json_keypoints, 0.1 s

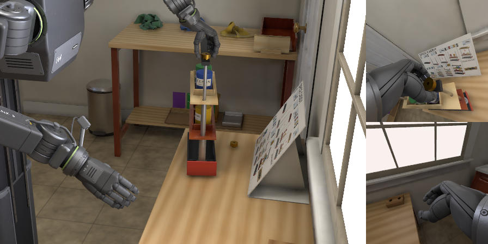R 371 -330 303, 46 54 -71, 77 -64 0, 24, tips 13 21 104, 18 58 106, 3 58 105, -11 58 103, -23 60 91. L 455 309 423, 1 0 -100, -83 -55 0, 37, tips 12 -14 105, 18 -64 105, 3 -64 105, -10 -64 102, -23 -66 91. Base. Camera 633 -1278 889, -14 91 -40, 99 16 2
{"right": {"points": [316.1, -394.6, 387.6, 353.9, -315.8, 302.5, 387.5, -344.0, 302.6], "thumb": [12.7, 21.2, 104.4], "index": [17.8, 57.6, 105.6], "middle": [3.0, 57.7, 105.1], "ring": [-10.8, 57.9, 102.5], "little": [-23.0, 59.6, 91.5]}, "left": {"points": [453.7, 309.5, 542.6, 430.7, 293.4, 422.5, 478.4, 324.9, 422.8], "thumb": [12.1, -14.0, 104.5], "index": [17.7, -63.9, 105.3], "middle": [3.0, -63.7, 104.7], "ring": [-10.5, -64.3, 102.4], "little": [-22.8, -65.7, 91.4]}, "base": [0.0, 0.0, 0.000]}

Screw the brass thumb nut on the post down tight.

{"right": {"points": [316.0, -394.8, 387.6, 353.9, -316.0, 302.5, 387.5, -344.2, 302.6]}, "left": {"points": [453.6, 309.9, 542.1, 431.5, 292.2, 422.0, 477.3, 327.0, 422.2], "thumb": [12.2, -13.8, 104.5], "index": [17.6, -64.1, 105.4], "middle": [3.1, -63.3, 104.7], "ring": [-10.4, -64.6, 102.4]}}
